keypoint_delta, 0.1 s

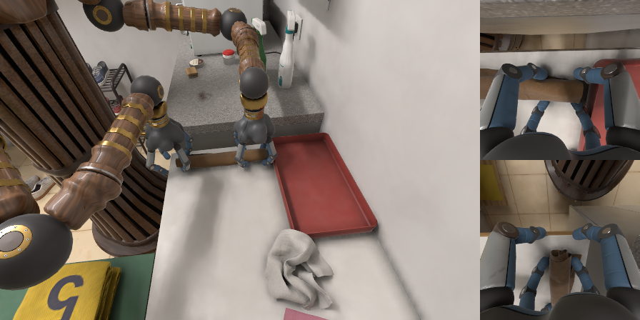R -264 582 537, 0 100 0, 65 0 76, 78, tips 0 -50 177, 46 0 176, 0 47 177, -47 0 177. L 22 583 556, 0 100 0, 65 0 76, 77, tips 0 49 177, 47 0 177, 0 -47 177, -47 0 176. Base. Camera 1419, -4 74 68, 100 5 0

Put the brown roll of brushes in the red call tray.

R503500500521500524478500474t500515496i480500493m500480493r520500493 L502500500479499476521499525t500485497i479500494m500520494r520500494 B500500500
